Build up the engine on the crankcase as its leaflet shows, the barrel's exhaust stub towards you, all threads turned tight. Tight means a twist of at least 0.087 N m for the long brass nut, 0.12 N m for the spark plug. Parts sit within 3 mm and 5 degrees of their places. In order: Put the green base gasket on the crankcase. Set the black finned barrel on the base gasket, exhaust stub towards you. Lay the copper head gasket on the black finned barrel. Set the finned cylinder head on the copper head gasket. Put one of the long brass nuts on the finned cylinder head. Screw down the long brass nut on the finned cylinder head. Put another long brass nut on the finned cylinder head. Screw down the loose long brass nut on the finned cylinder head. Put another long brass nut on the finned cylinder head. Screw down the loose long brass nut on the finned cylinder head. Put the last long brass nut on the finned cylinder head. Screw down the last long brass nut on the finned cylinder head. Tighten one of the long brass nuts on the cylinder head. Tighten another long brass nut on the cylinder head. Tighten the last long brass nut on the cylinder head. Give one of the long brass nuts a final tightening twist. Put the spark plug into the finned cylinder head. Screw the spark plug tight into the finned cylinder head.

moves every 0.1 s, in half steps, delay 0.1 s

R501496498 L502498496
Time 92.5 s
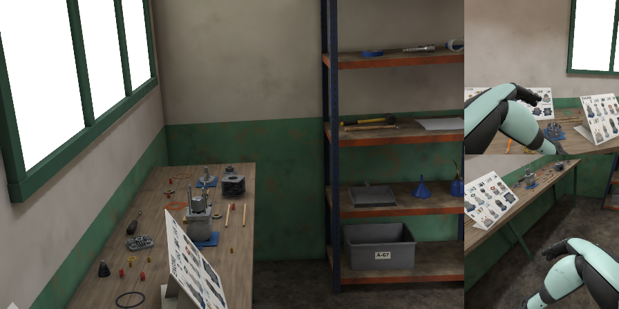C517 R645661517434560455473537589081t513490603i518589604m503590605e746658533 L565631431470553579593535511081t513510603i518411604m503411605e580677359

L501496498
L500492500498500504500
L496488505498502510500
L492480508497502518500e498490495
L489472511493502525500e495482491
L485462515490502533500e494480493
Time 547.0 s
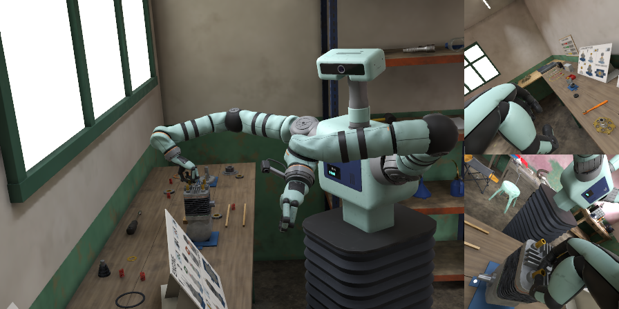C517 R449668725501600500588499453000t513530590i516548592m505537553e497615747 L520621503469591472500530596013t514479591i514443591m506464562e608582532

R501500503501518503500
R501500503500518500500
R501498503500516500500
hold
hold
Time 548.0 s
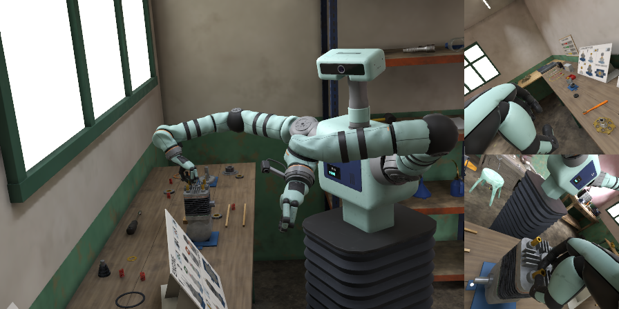C517 R449668725501600500579499438000t513529590i516548592m505537553e499615749 L519621502469591472500530596013t514479591i514443591m506464562e608582532

R501500503500508500500
R501500503500508500500
R501500503500508500500
R501500503500508500500t506519488m500501499
R501500503499508502500
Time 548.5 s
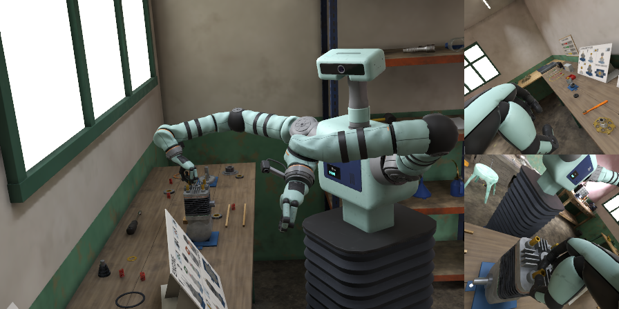C517 R449668725501600500575499433000t513529590i516548592m505537553e500616751 L519621502469591472500530596013t514479591i514443591m506464562e608582532

R501500503499508502500
R501500503502508501500
R501500503502506501500
R501500503500504500500
hold
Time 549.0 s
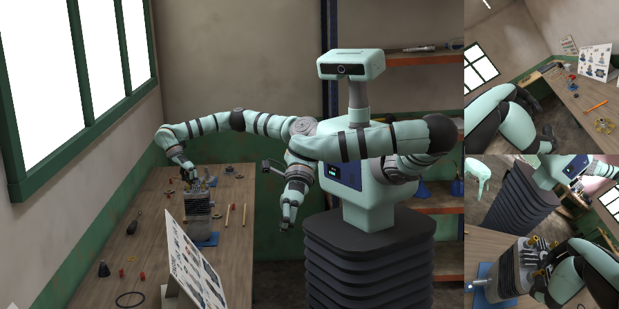C517 R449668725500600500570500429001t513529590i516548592m505538552e501616752 L519621502469591472500530596013t514479591i514443591m506464562e608582532

hold
R501500503499504502500
R501500503499508502500
R499500502502508501500
R499500502502508501500
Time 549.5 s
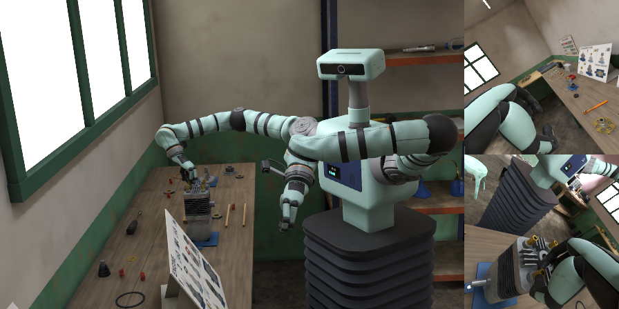C517 R449668725500600499568499426001t513529590i516548592m505538552e501616752 L519621502469591472500530596013t514479591i514443591m506464562e608582532

R501500503500508500500
R501500503500508500500
R501500503499508502500
R501500503499508502500
R501500503500508500500
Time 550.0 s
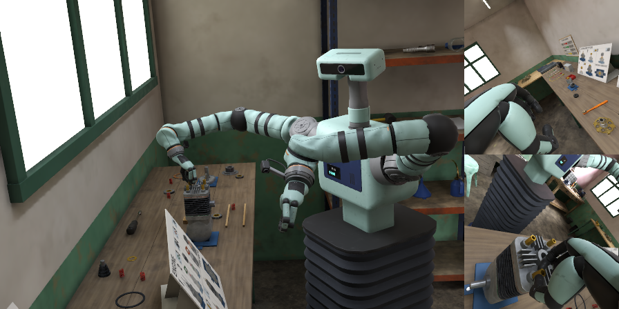C517 R449668725500600500563500422001t513529590i516548592m505538552e502616754 L519621502469591472500530596013t514479591i514443591m506464562e608582532

R501500503500508500500
hold
hold
R499500502502504501500
R499500502502508501500
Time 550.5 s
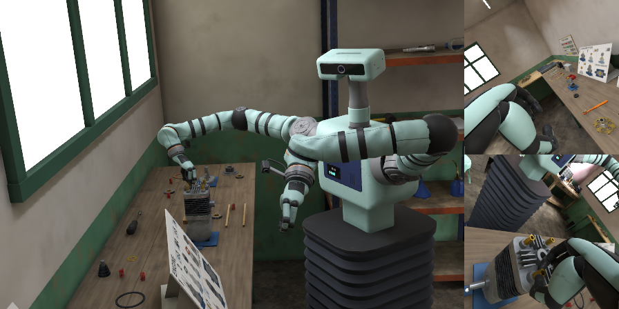C517 R449668725501600499559499419001t513529590i516548592m505538552e503615754 L519621502469591472500530596013t514479591i514443591m506464562e608582532

R501500503499508502500
R500500504499508502500t507520487
R499500502500508500500
R499500502500508500500
R499500502500508500500
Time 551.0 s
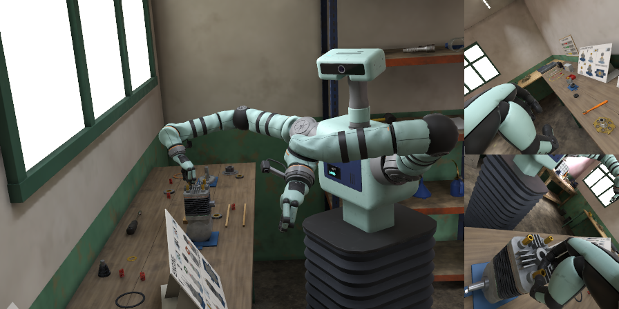C517 R449668725500600500553500415001t513529590i516548592m505538552e504615756 L520621502469591472500530596013t514479591i514443591m506464562e608582532

R499500502502508501500
R501500503501508503500
R501500503499508502500
hold
R499500502500502500500
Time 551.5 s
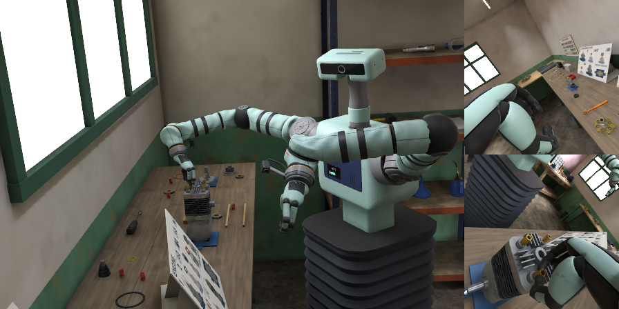C517 R449668725500600500548500412001t513529590i516548592m505538552e505615757 L519621502469591472500530596013t514479591i514443591m506464562e608582532

hold
hold
R499500502502504501500
R499500502502508501500
R498500504499508502500
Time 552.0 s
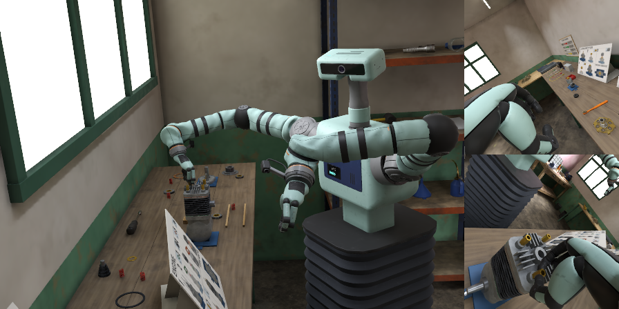C517 R449668725501600500546500411001t513529590i516548592m505538552e506615757 L520621502469591472500530596013t514479591i514443591m506464562e608582532

R498500504499508502500
R499500502500508500500
R499500502500508500500t508520487i504481485
R499500502500508500500
R499500502502508501500
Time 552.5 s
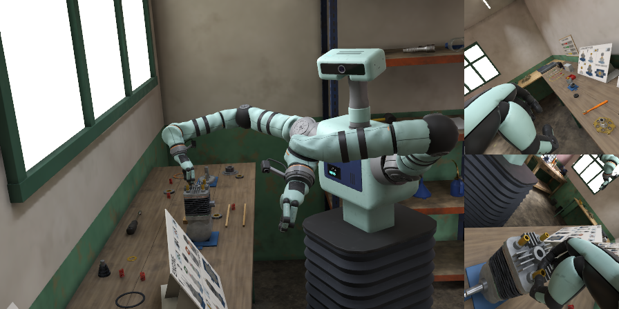C517 R449668725501600499540499408001t513529590i516548592m505538552e507614758 L520621503469591472500530596013t514479591i514443591m506464562e608582532

R499500502502508501500
R499500502499508502500
R499500502499506502500
hold
hold
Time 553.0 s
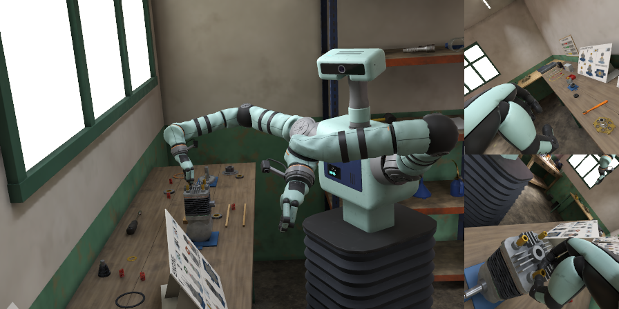C517 R449668725500600500535500406001t513529590i516548592m505538552e508614759 L520621503469591472500530596013t514479591i514443591m506464562e608582532

R498500504500504500500
R498500504500508500500
R498500504502508501500
R498500504502508501500
R498500504500508500500
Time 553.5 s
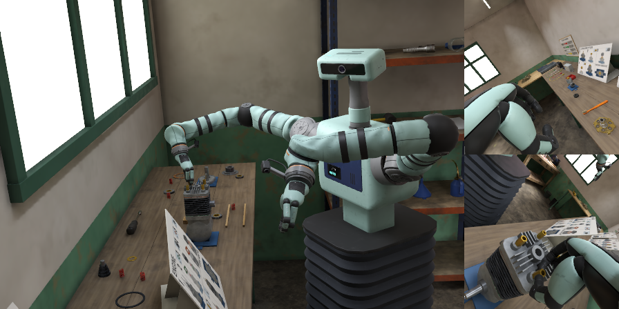C517 R449668725500600500531500405001t513529590i516548592m505538552e509613759 L520621502469591472500530596013t514479591i514443591m506464562e608582532

R498500504500510500500
R498500504499510502500t509520486
R498500504499508502500
R498500504502508501500
R498500504502508501500
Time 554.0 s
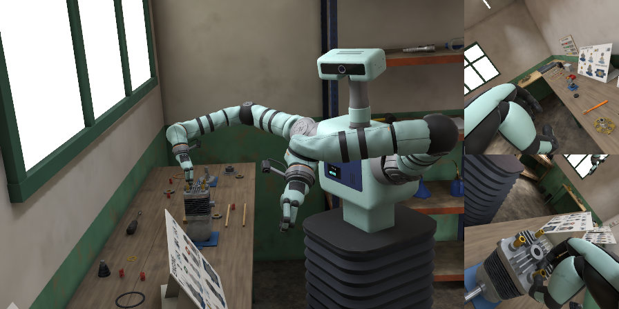C517 R449668725500600500524500403002t514529591i516548592m505538552e510612761 L520621502469591472500530596013t514479591i514443591m506464562e608582532

hold
hold
R497500503500506500500
R497500503500508500500
R497500503499508502500
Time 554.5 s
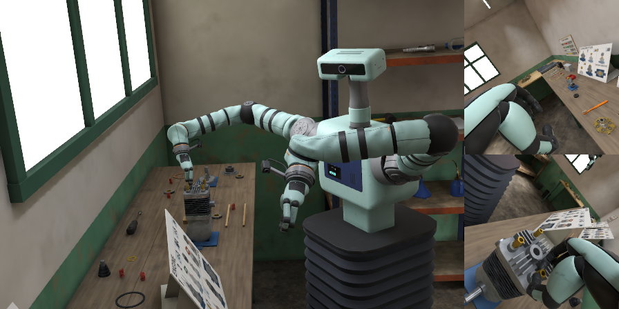C517 R449668725500600500519500402002t517529591i516548592m505538552e511612761 L520621502469591472500530596013t514479591i514443591m506464562e608582532

R496500505499508502500t504520487
R496498509500508500500t495510495i504481486
R495496511500508500500t494503502i504482486
R494498513500508500500i504482486
R494502515500508500500t496503502i504482485
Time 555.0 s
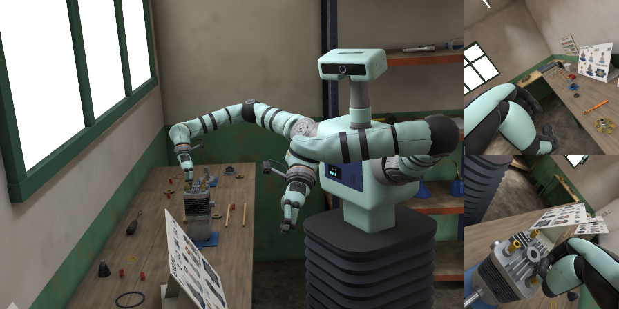C517 R450668723500600500512500401000t522548580i516542591m505538552e512611762 L520621502469591472500529596013t514479591i514443591m506464562e608582532

R494504515500508500500i505481483
R494504515500506500500t497503501
Rt497503500i505480482
Rt497503500
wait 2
R494504515499496502500t497500501i504482484m500499501
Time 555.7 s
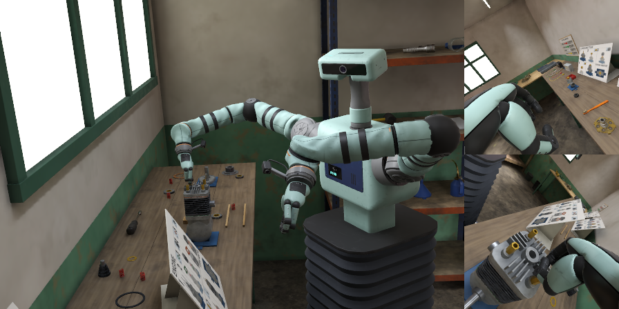C517 R450668724501600500507500400000t521550581i516542592m505538552e513610763 L520621502469591472500529596013t514479591i514443591m506464562e607581532

R494502515499492502500t495489506i502494493m500500502
R494502515500490500500t493479509i499509498m500497506
R492502514502488501500t493475510i498514499m500499509
R493502510500488500500t493474510i498514499
R498502504500482500500t496478508i499508500
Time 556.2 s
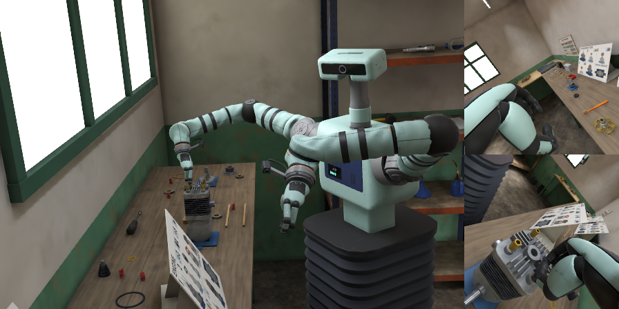C517 R449667725500600500514500401000t518541583i515550592m505536558e512611762 L520621502469591472500530596013t514479591i514443591m506464562e607581532

R501506503502454501500t497478507i500503500
R500506504500424500500t496477507m500500501
R499508508498410499500t496476507
R495510511501406498500t496477506
R495512507501406498500t497480504
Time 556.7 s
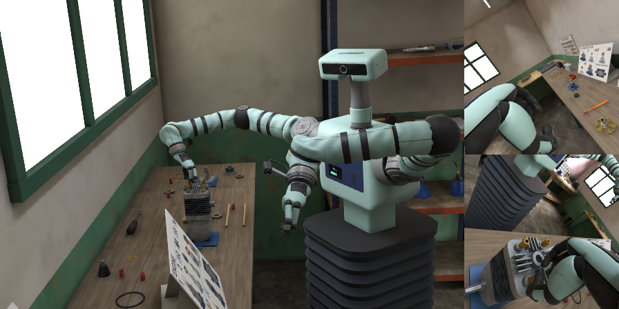C517 R450666724499600500562501421009t515525588i515557591m505536562e503615754 L520621501469591472500529596013t514479591i514443591m506464562e608582532

R498502499501406498500t500500501
R506492496501406498500t502511498
R511490496500414500500t502514497
R511492496502446501500t502509498
hold
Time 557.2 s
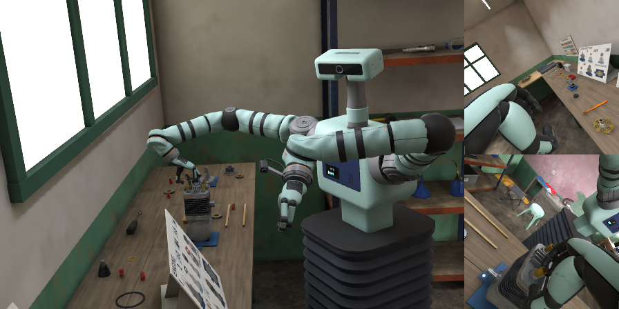C517 R449668725500600499600500497017t514518591i515557591m505536562e494611742 L519621503469591472500530595013t514479591i514443591m506464562e608582532

hold
Rt500498500i500498500
Rt500503500i500495500
Rt500509500
Ri500495500
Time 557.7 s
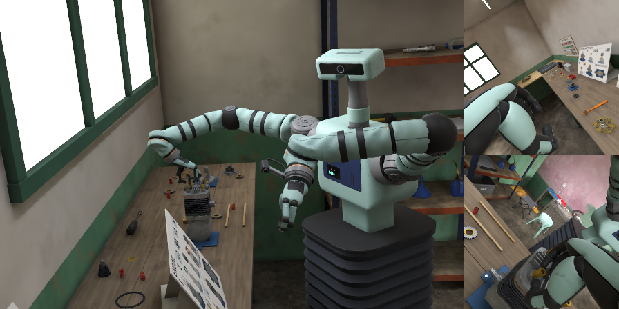C517 R449668725500600500600500504013t515521590i515556591m505536562e494611741 L519621503469591472500530595013t514479591i514443591m506464562e608582532

Rt500502500i501495500
Rt500499500
Rt500496499i500499499
Rt501506496i501493496m500500498
Rt502514493i503486492m500500497
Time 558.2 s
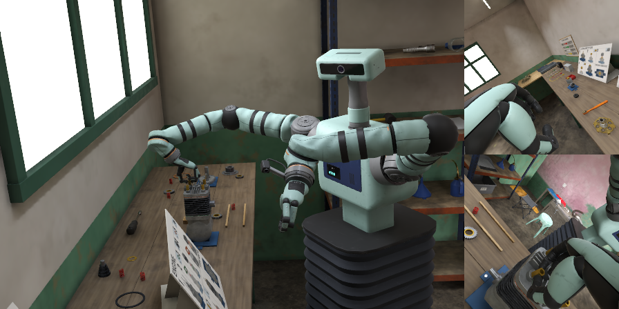C517 R449668725500600500600500504004t515527590i515550591m505536562e494611741 L519621503469591472500530596013t514479591i514443591m506464562e608582532

Rt502519489i504482488
Rt502516491m500500497
Rt502517490i504482488m500500497
Rt502516491i504483489
Rt501514492i503484490m500500497
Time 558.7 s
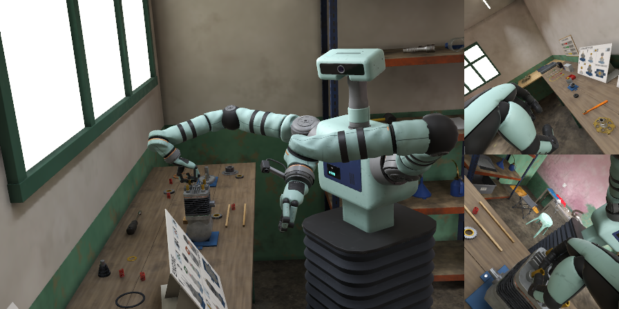C517 R449668725500600500600500504000t515530589i516548591m505537558e494611741 L519621503469591472500530596013t514479591i514443591m506464562e608582532

Rt501512493i503486491
Rt501510495i502488493m500500497
R502500501t501508496i502490494
R502502501500498500500t500507496i501491495m500500498
Rt500505497i500492495m500501498
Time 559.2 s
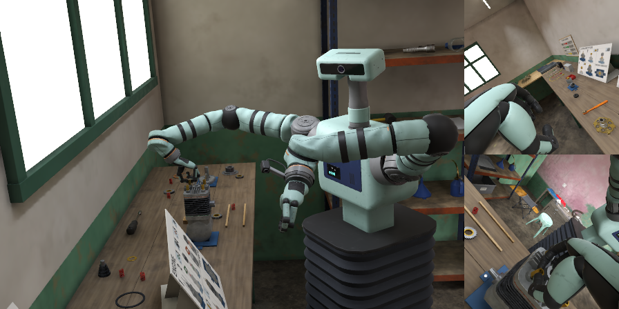C517 R450668724500600500600500505000t515530590i518548592m505537554e494611741 L519621502469591472500530596013t514479591i514443591m506464562e608582532

Ri499493496
Rt501507497i502491495m500501500
R500500500t502514493i503486491
R500500500500502500500t503518490i504482487
hold
